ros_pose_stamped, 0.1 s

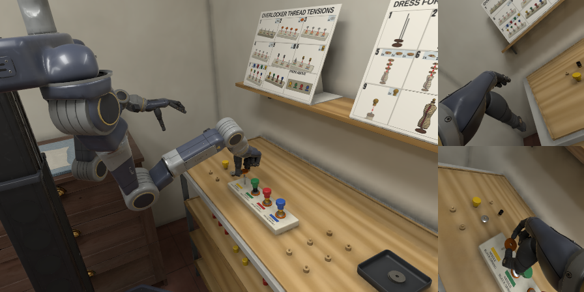R 521 -37 82, -1 8 -100, 87 50 3, 15, tips 17 26 107, 17 66 108, 7 45 63, -10 43 57, -22 42 51. L 399 351 201, 50 0 -87, -87 0 -50, 96, tips 15 12 123, 21 -106 124, 4 -106 125, -13 -107 122, -28 -104 102. Base. Camera 93 -819 589, 36 84 -41, 90 -43 -8
right_pose: {position: {x: 0.5212, y: -0.0372, z: 0.0819}, orientation: {x: -0.500, y: -0.865, z: -0.030, w: 0.025}}
right_gripper: {position: 0.0145}
right_thumb: {thumb_x: 0.0173, thumb_y: 0.0258, thumb_z: 0.1073}
right_index: {index_x: 0.0173, index_y: 0.0656, index_z: 0.1080}
right_middle: {middle_x: 0.0067, middle_y: 0.0450, middle_z: 0.0631}
right_ring: {ring_x: -0.0098, ring_y: 0.0433, ring_z: 0.0565}
right_little: {little_x: -0.0221, little_y: 0.0419, little_z: 0.0514}
left_pose: {position: {x: 0.3988, y: 0.3514, z: 0.2011}, orientation: {x: -0.682, y: 0.684, z: -0.184, w: 0.181}}
left_gripper: {position: 0.0960}
left_thumb: {thumb_x: 0.0150, thumb_y: 0.0120, thumb_z: 0.1231}
left_index: {index_x: 0.0211, index_y: -0.1057, index_z: 0.1242}
left_middle: {middle_x: 0.0040, middle_y: -0.1062, middle_z: 0.1253}
left_ring: {ring_x: -0.0125, ring_y: -0.1069, ring_z: 0.1216}
left_little: {little_x: -0.0282, little_y: -0.1044, little_z: 0.1022}
base: {forward: 0.0000, left: 0.0000, turn_left: 0.000}

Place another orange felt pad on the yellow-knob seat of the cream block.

right_pose: {position: {x: 0.5221, y: -0.0366, z: 0.0763}, orientation: {x: -0.500, y: -0.865, z: -0.030, w: 0.025}}
right_gripper: {position: 0.0000}
right_thumb: {thumb_x: 0.0174, thumb_y: 0.0378, thumb_z: 0.1020}
right_index: {index_x: 0.0193, index_y: 0.0529, index_z: 0.1020}
right_middle: {middle_x: 0.0066, middle_y: 0.0451, middle_z: 0.0630}
right_ring: {ring_x: -0.0098, ring_y: 0.0435, ring_z: 0.0563}
right_little: {little_x: -0.0218, little_y: 0.0419, little_z: 0.0513}
left_pose: {position: {x: 0.3989, y: 0.3514, z: 0.2011}, orientation: {x: -0.682, y: 0.684, z: -0.184, w: 0.181}}
